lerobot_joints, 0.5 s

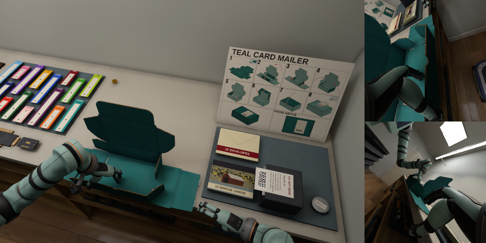R joints 7 50 -1 88 153 -86 -64, 410 -305 854, 18 63 -76, 21 73 65, 66, tips 13 0 105, 18 79 105, 4 79 105. L joints 42 17 -31 110 88 -139 60, 415 56 872, -21 27 -94, -63 70 34, 81, tips 12 7 102, 18 -88 104, 3 -90 106. Torso joints 239. Base. Camera 181 -302 1617, 59 18 -79, 27 -96 -2
{"right_j1.pos": 7.0, "right_j2.pos": 50.2, "right_j3.pos": -1.1, "right_j4.pos": 87.6, "right_j5.pos": 153.4, "right_j6.pos": -86.3, "right_j7.pos": -64.5, "right_grip.pos": 82, "right_thumb_x.pos": 12.7, "right_thumb_y.pos": -0.3, "right_thumb_z.pos": 104.7, "right_index_x.pos": 17.8, "right_index_y.pos": 78.8, "right_index_z.pos": 105.0, "right_middle_x.pos": 3.5, "right_middle_y.pos": 78.5, "right_middle_z.pos": 105.4, "left_j1.pos": 41.7, "left_j2.pos": 16.7, "left_j3.pos": -30.6, "left_j4.pos": 110.5, "left_j5.pos": 88.4, "left_j6.pos": -138.7, "left_j7.pos": 59.9, "left_grip.pos": 100, "left_thumb_x.pos": 12.5, "left_thumb_y.pos": 6.8, "left_thumb_z.pos": 102.1, "left_index_x.pos": 18.0, "left_index_y.pos": -88.5, "left_index_z.pos": 104.5, "left_middle_x.pos": 3.0, "left_middle_y.pos": -89.9, "left_middle_z.pos": 105.5, "t1.pos": 238.7, "forward.pos": 0.0, "left.pos": 0.0, "turn_left.pos": 0.0}

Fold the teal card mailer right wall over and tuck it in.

{"right_j1.pos": 7.5, "right_j2.pos": 43.7, "right_j3.pos": -4.2, "right_j4.pos": 84.1, "right_j5.pos": 148.0, "right_j6.pos": -85.2, "right_j7.pos": -69.0, "right_grip.pos": 83, "right_thumb_x.pos": 12.2, "right_thumb_y.pos": -0.3, "right_thumb_z.pos": 104.2, "right_index_x.pos": 18.1, "right_index_y.pos": 78.3, "right_index_z.pos": 104.7, "right_middle_x.pos": 3.5, "right_middle_y.pos": 78.7, "right_middle_z.pos": 105.4, "left_j1.pos": 41.7, "left_j2.pos": 16.5, "left_j3.pos": -31.0, "left_j4.pos": 108.6, "left_j5.pos": 89.3, "left_j6.pos": -138.9, "left_j7.pos": 59.4, "left_grip.pos": 100, "left_thumb_x.pos": 10.5, "left_thumb_y.pos": 6.3, "left_thumb_z.pos": 102.1, "left_index_x.pos": 18.2, "left_index_y.pos": -89.4, "left_index_z.pos": 103.5, "left_middle_x.pos": 3.0, "left_middle_y.pos": -100.9, "left_middle_z.pos": 102.5, "t1.pos": 238.3, "forward.pos": -0.1, "left.pos": 0.1, "turn_left.pos": 0.0}
